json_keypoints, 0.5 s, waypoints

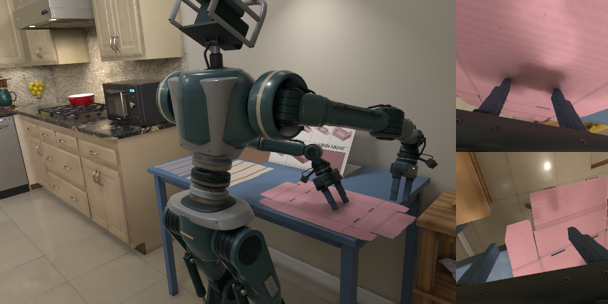R 518 -354 848, -34 -1 -94, -94 0 34, 110. L 410 -189 818, 0 -54 -84, 100 0 0, 65. Base. Camera -672 -778 1374, 65 70 -28, 72 -69 -7
{"right": {"points": [559.4, -353.3, 960.8, 579.3, -353.9, 825.8, 457.2, -354.4, 870.3]}, "left": {"points": [410.1, -123.9, 919.3, 452.6, -188.6, 818.2, 367.4, -188.6, 818.3]}, "base": [0.0, 0.0, 0.000]}

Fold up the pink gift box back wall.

{"right": {"points": [559.7, -353.7, 960.1, 579.7, -354.2, 825.1, 457.5, -354.7, 869.7]}, "left": {"points": [399.2, -174.9, 912.5, 440.8, -239.4, 810.9, 355.5, -239.2, 811.6]}, "base": [-0.1, 0.0, 0.000]}
